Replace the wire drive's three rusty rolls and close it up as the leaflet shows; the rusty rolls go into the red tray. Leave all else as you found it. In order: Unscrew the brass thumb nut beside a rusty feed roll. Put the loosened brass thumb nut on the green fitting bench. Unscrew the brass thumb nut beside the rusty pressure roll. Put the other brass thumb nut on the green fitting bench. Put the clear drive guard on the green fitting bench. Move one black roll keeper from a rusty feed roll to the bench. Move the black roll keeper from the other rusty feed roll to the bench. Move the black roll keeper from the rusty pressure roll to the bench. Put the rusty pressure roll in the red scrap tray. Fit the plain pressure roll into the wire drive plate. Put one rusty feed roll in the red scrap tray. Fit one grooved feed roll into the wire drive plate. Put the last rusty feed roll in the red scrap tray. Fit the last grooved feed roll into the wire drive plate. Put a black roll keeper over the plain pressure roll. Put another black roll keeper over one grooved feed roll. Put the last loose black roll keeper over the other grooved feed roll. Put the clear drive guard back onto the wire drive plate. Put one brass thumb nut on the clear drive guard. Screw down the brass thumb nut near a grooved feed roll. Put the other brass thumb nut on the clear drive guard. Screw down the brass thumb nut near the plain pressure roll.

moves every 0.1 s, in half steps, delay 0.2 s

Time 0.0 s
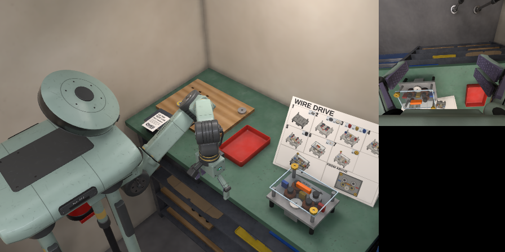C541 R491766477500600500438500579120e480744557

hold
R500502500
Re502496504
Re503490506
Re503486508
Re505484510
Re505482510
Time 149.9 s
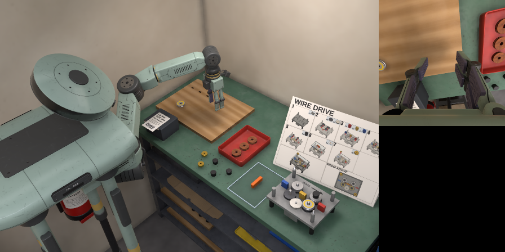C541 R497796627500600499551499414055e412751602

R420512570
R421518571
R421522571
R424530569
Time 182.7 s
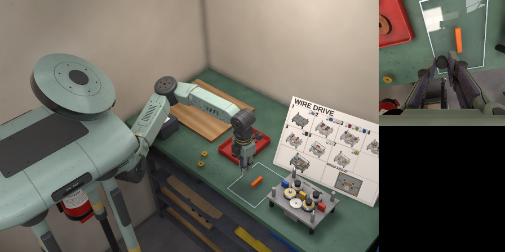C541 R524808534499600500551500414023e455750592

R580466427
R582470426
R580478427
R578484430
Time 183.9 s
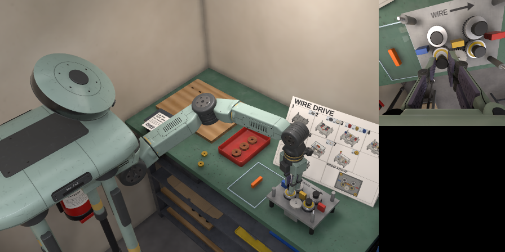C541 R561799500500600500551500414023e490748556

R500504503
R500510503
R501512501
R500510500
R500510500
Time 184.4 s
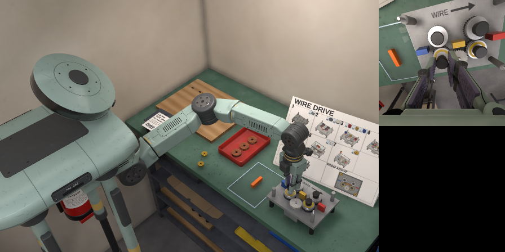C541 R561800501500600500551500414023e490748556

R500510500
R500510500
R500510500
R500510500
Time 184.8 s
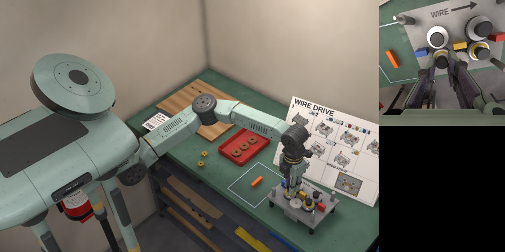C541 R561802501500600500551500414023e490749557

R500510500
hold
hold
R500502500
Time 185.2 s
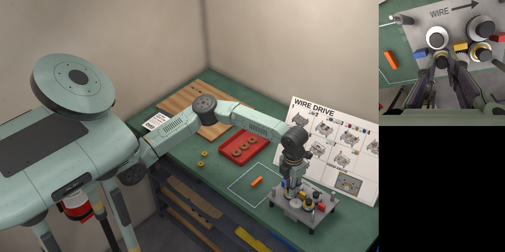C541 R561804501500600500551500414023e491750557

R500500500
hold
hold
R500500500500502500514
R500500500500502500512
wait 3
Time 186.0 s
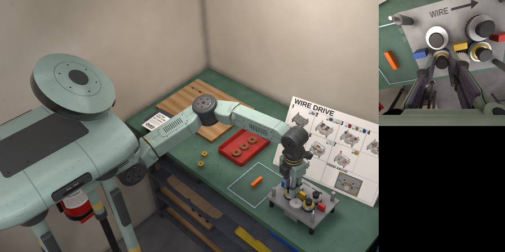C541 R561804501500600500550500413030e491750557

hold
R499486501500498500500
R497464503
R487452515500496500500
R469460534500492500500
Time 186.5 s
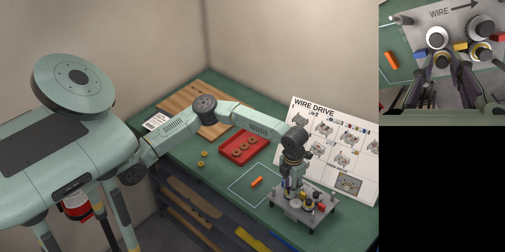C541 R561803501500600500550500414035e490750557

R450482557500490500500
R437510572499488501500
R431536575499486501500
R431552575500486503500e436522579
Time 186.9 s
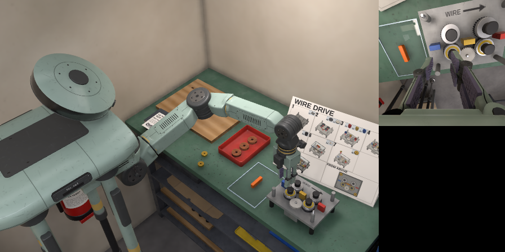C541 R555795508501600500555500416035e484745564

R437560569500488503500e439528569
R442568563499488501500e440530562
R455568549500490500500e454530547
R474558528501492501500
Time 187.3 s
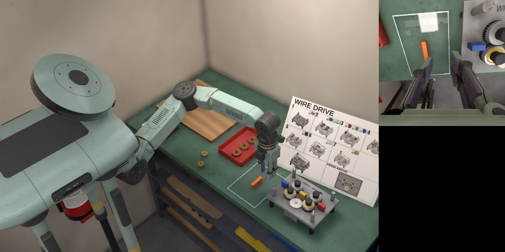C541 R541805523500600500562500422035e471749581

R488542513
R496518504
hold
R500500500
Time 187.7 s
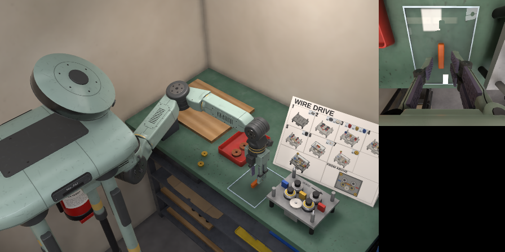C541 R534817530500600500567500426035e464754587

hold
R500506500
R501514499
R501520499
R500524500
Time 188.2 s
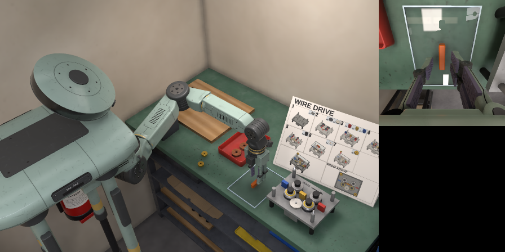C541 R534818531500600500567500426035e464754588

R500524500
R500522500
R500516500
R500510500
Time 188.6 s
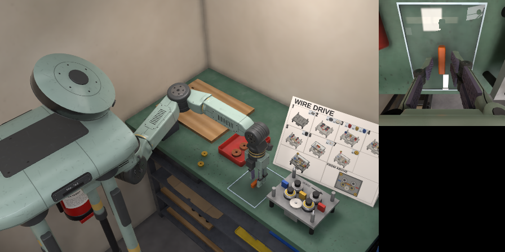C541 R534823530500600500567500426035e465756588

R500506500
hold
hold
R500500500500500500465
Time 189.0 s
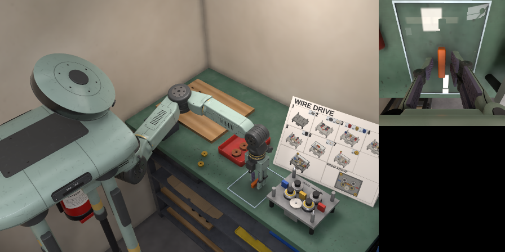C541 R534825530500600500567500426035e465758588

R500498500
hold
hold
hold
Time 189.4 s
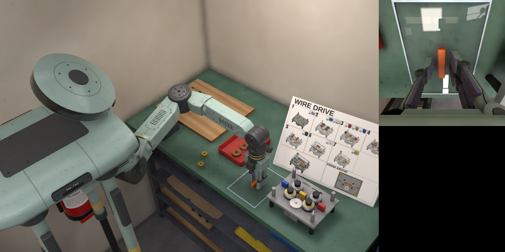C541 R534825530500600500567500426027e465758588

hold
hold
hold
hold
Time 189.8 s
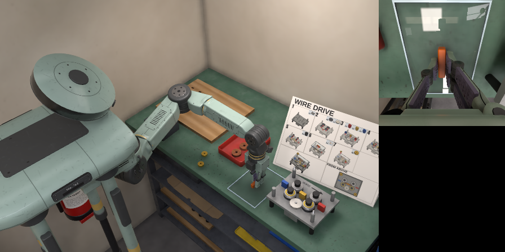C541 R534825530500600500567500426014e465757588

hold
R500472500500506500500
R500440500500516500500
R501410499500524500500
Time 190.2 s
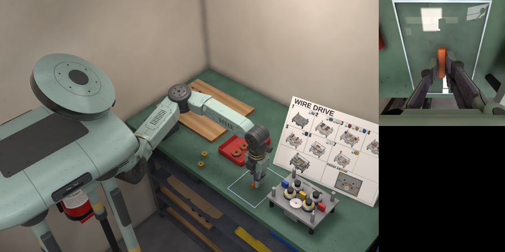C541 R534825530500600500567500425014e465757588

R503396497500532500500
R507390495500536500500
R510388492500536500500
R512388490500536500500
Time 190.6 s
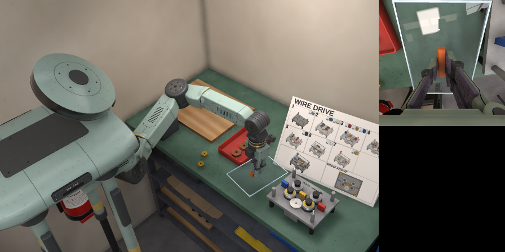C541 R535806530500600500551500414014e464750587

R514390488500536500500
R518392484500534500500e522466464
R522394479500534500500
R529396475500536500500
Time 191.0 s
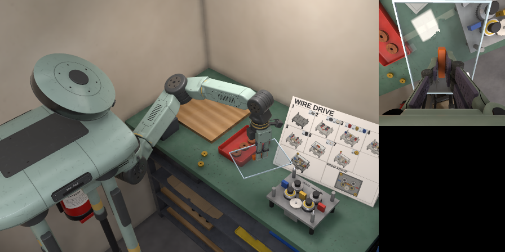C541 R538779527500600499523499403014e467739580

R533398470501536499500
R542404463501536499500
R552414452501536499500
R564440442501536499500
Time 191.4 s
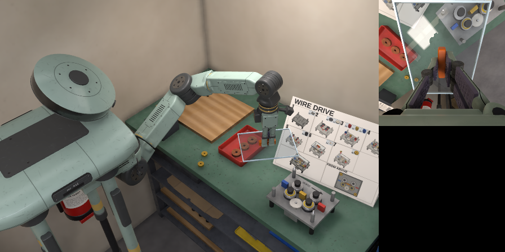C541 R543760522500600499500499400014e472733571

R574466434501536499500
R575510433501534499500
R569548439501534499500
R559578451501536499500
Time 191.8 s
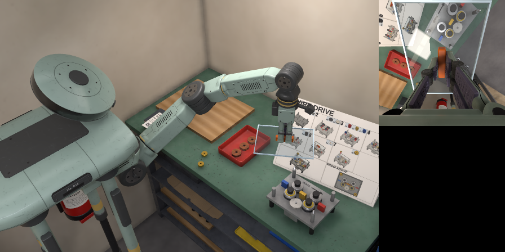C541 R557749510499600499473499404014e484729549

R548594460500536497500
R535604470500536497500
R527610479500536497500
R516608488499534499500
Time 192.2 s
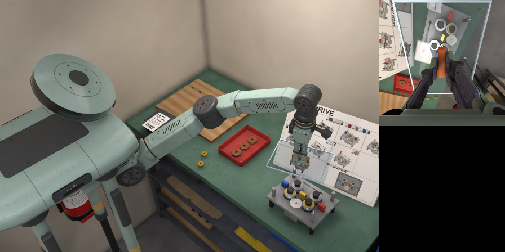C541 R569765499500600500449500414014e493736537

R511602494500532500500
R506580497500524500500
R501558499500516500500
R500526500
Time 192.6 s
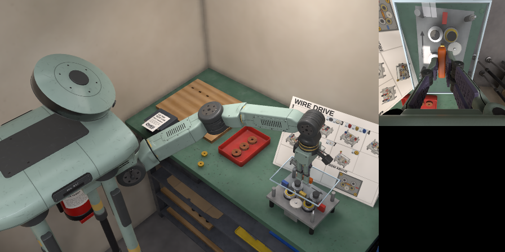C541 R572787497500600500429500429014e496747541

hold
R499500499
hold
hold
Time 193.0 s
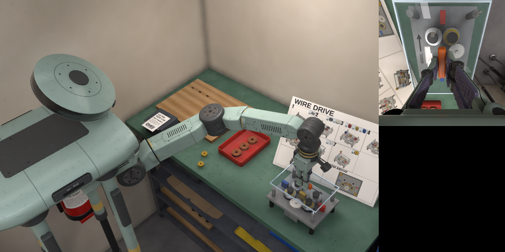C541 R572793497500600500426500433014e497751543

hold
R500502500
R500506500
R500510500
R500510500
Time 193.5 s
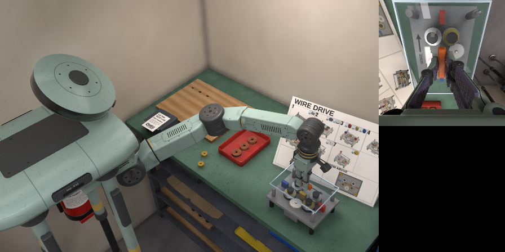C541 R572793497500600500426500433014e497751543

R500510500
R500508500500502500500
R500508500
R500508500500500500500
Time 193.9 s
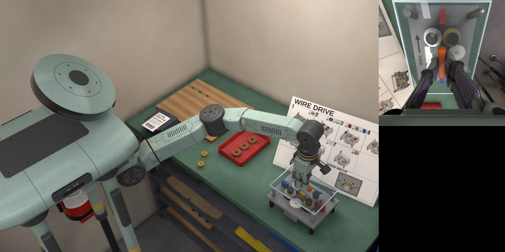C541 R572796497500600500426500433014e497752544

R500510500
R500510500500500500520
R500506500
R499502501
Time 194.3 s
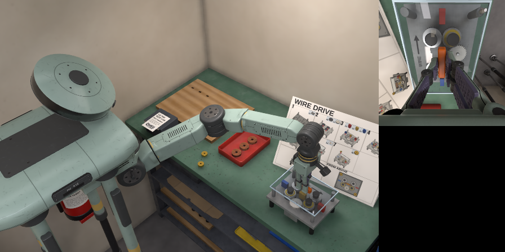C541 R572798497500600500426500433015e497753544

hold
R500502500
hold
hold
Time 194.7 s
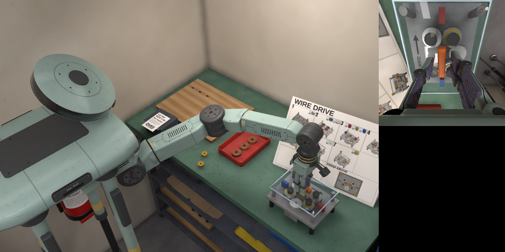C541 R572798497500600500426500433034e497754544

hold
R500478500
R499456501500498500508
R489438506500490500500
R475436515500482500500
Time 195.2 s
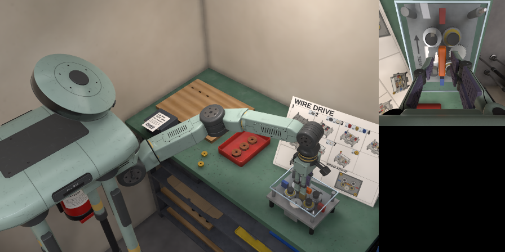C541 R572796497500600500426500433034e497753544

R452448535500472500500
R429466551500466500500
R415486563500464500500
R412500563499464501500
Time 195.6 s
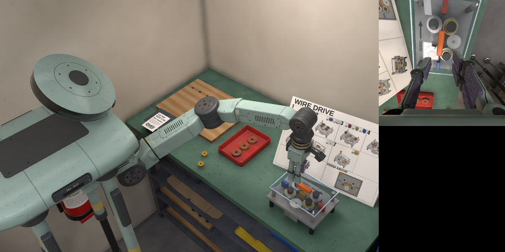C541 R564784502500600500437500422042e493746548

R409512563500462503500
R409516563500462503500
R411520562500464503500
R411526565499464501500
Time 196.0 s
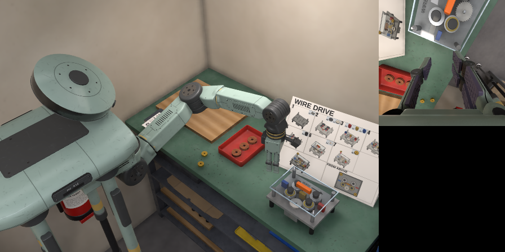C541 R546784515501600500460501408042e480744569

R411530562497464503500
R411532562499462504500e412514566
R415532560500464503500e413516556
R415534560500464503500e407514551
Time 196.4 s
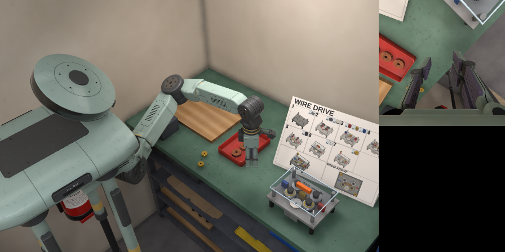C541 R527790528501600500486500401042e462744586

R416536559499464501500e404518545
R415540560499462501500
R416542559499462501500
R416544559500464503500
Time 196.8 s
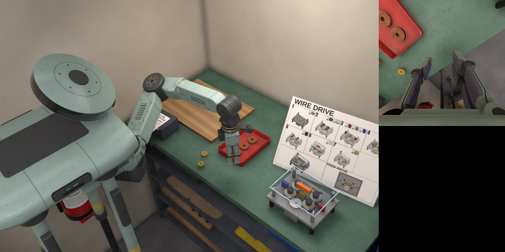C541 R509797541501600500513500401042e442748597

R419546556500464503500
R419550556500462503500
R425552553500464500500
R433554550500468500500
